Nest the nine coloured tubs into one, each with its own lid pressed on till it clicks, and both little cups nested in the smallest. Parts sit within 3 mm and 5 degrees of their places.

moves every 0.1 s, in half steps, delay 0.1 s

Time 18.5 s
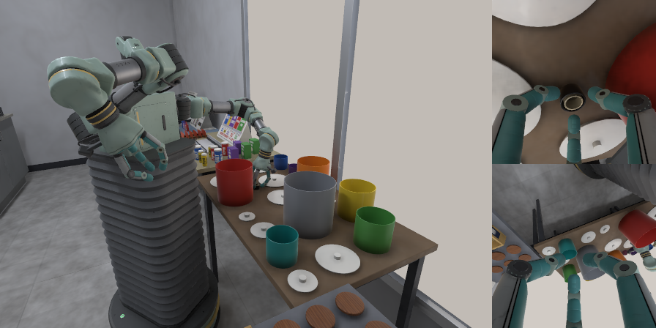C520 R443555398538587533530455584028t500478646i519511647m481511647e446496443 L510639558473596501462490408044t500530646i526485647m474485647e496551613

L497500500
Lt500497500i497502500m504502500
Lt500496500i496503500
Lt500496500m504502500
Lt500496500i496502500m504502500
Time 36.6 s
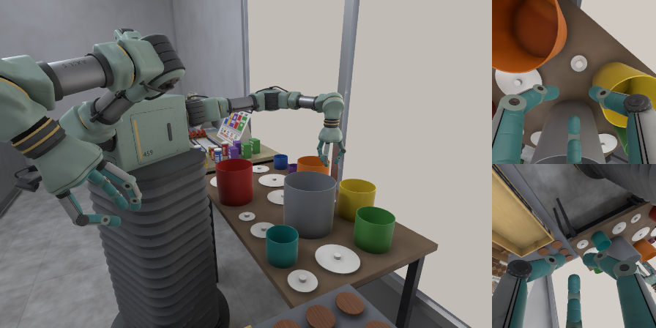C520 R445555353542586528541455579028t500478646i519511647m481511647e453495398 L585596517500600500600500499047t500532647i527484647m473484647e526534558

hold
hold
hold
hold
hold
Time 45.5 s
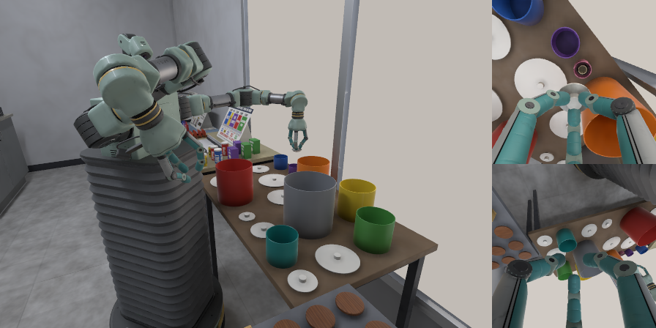C520 R466555394533587538519455587028t500478646i519511647m481511647e463495439 L566603583500600500599500516014t500515646i513493646m487493646e498538605

L528600495500524497500
L517592498499518499500
L506582500
L499560499
L496542498
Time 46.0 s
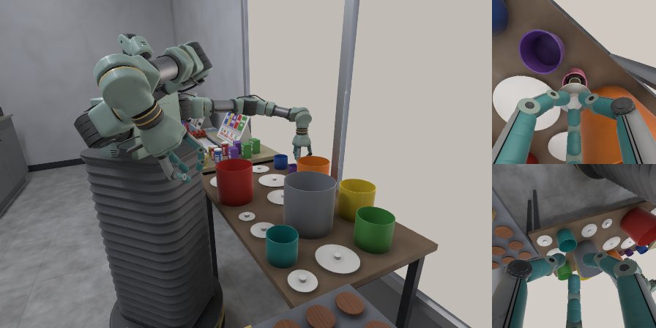C520 R466555394533587538519455587028t500478646i519511647m481511647e463495439 L570622583500600500600500504014t500515646i513493646m487493646e502548599

L497520497
L496508498
hold
hold
hold
hold
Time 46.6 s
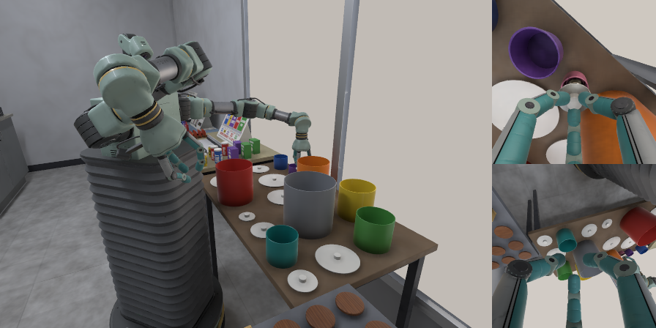C520 R466555394533587538519455587028t500478646i519511647m481511647e463495439 L570625582501600500600499504014t500515646i513493646m487493646e502549598

L497500497
L499506496
L499516496
L497522497
L497522500
L497518500
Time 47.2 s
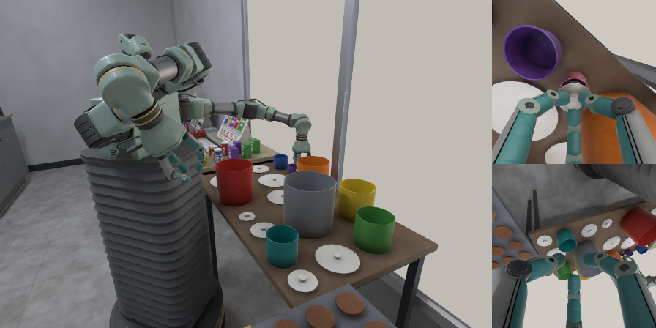C520 R466555394533587538519455587028t500478646i519511647m481511647e463495439 L570629582500600500600500504014t500515646i513493646m487493646e503551597

L496514498
L496512498
L497510497
L497512497
L497512497
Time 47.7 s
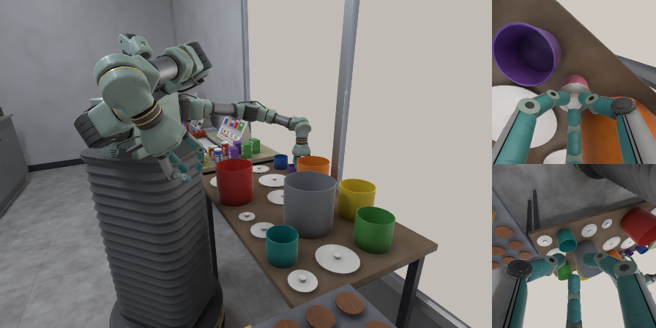C520 R466555394533587538519455587028t500478646i519511647m481511647e463495439 L570632582501600499600500505014t500515646i513493646m487493646e503553596

L496514498
L496518498
L497520500
L497520500
Lt500475485i470517476m530518476
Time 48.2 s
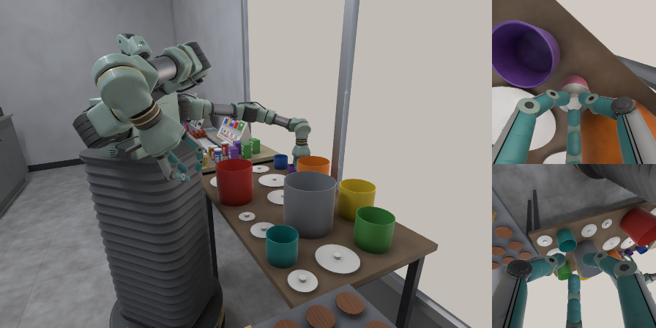C520 R466555394533586538519455587028t500478646i519511647m481511647e463495439 L570633582501600499600499505013t500515645i513493645m487492645e503554595

hold
hold
L496502501
L496484501
L496462501
L494440500
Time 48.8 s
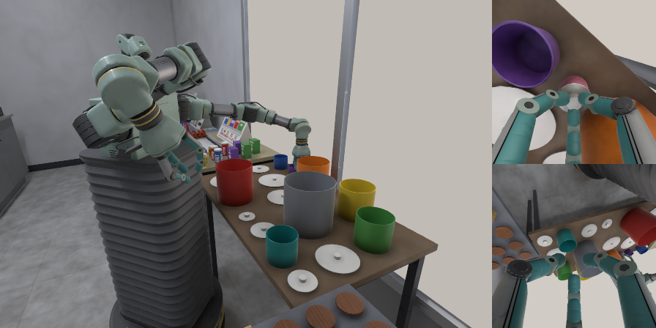C520 R466555394533587538519455587028t500478646i519511647m481511647e463496439 L570632582501600500600499504013t500515645i513492645m487492646e503553596

L494424500
L492420497
L494422500
L496426498
L497430500500494500500
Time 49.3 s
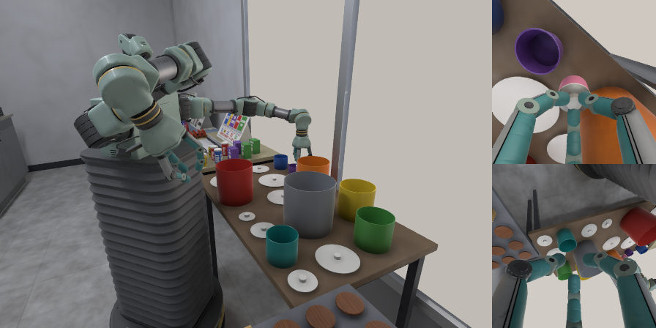C520 R466554394533586538519455587028t500478646i519511647m481511647e463495439 L570618582501600500600499504013t500515645i513492645m487492646e502545600

L496432504500488500500
L492434518500478500500
L487440536500470500500
L482460555500464500500
L481486564500462500500
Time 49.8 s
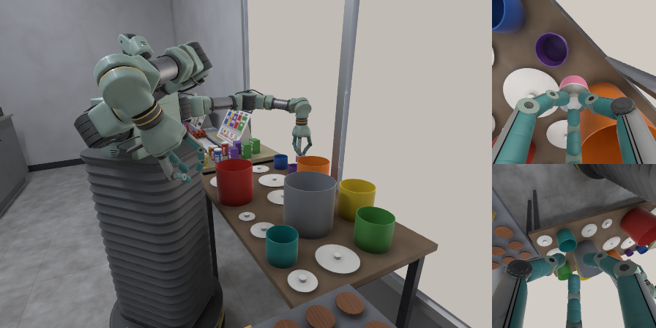C520 R466555394533587538519455587028t500478646i519511647m481511647e463495439 L569605586501600500598499518013t500515645i513492645m487492646e499539604

L481516562501462501500
L484538556501462501500
L486550546500464500500
L486552541500466500500
L488542531500472500500
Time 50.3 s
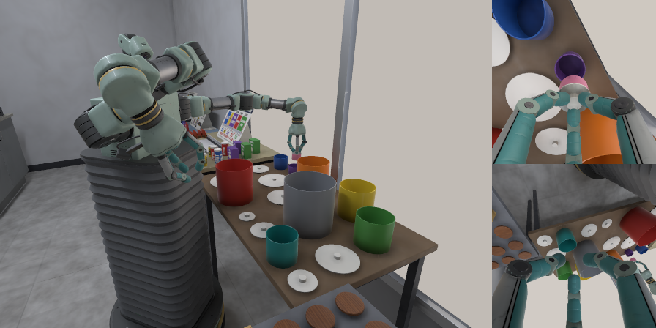C520 R466555394533587538519455587028t500478646i519511647m481511647e463495439 L566611598500600500590500544013t500515645i513492645m487492646e496543608

L491530522500480500500
L492516512
hold
L496498501501498499500
L496496498
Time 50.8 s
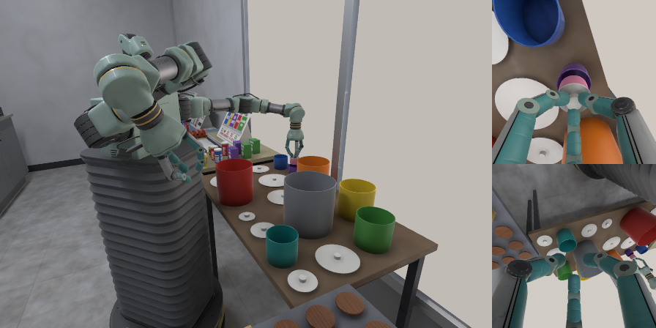C520 R466555394533587538519455587028t500478646i519511647m481511647e463495439 L565616602500600500584500554013t500515645i513492645m487492646e495545609

hold
hold
hold
L497500497497500500500
L497504497
L497514497
